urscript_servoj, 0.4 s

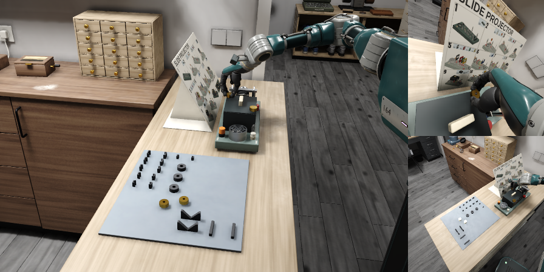R joints 103 101 -112 114 47 -70 78, 410 -525 135, 3 0 -100, 58 -82 2, 15, tips 13 35 123, 24 62 125, 6 69 125, -10 43 56, -22 42 51. Torso joints 771. Base. Camera 673 781 695, -11 -87 -49, -99 12 2
servoj([1.8019, 1.7674, -1.9587, 1.9947, 0.8144, -1.2207, 1.3698])
rq_move(215)
set_thumb([0.013, 0.035, 0.123])
set_index([0.024, 0.062, 0.125])
set_middle([0.006, 0.069, 0.125])
set_ring([-0.010, 0.043, 0.056])
set_little([-0.022, 0.042, 0.051])
set_torso([0.771])
set_base([0.000, 0.000, 0.0000])

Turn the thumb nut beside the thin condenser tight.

servoj([1.8002, 1.7672, -1.9563, 1.9865, 0.8251, -1.2379, 1.3679])
rq_move(252)
set_thumb([0.014, 0.040, 0.121])
set_index([0.024, 0.059, 0.124])
set_middle([0.006, 0.065, 0.124])
set_little([-0.021, 0.041, 0.051])
set_base([0.000, 0.000, -0.0006])
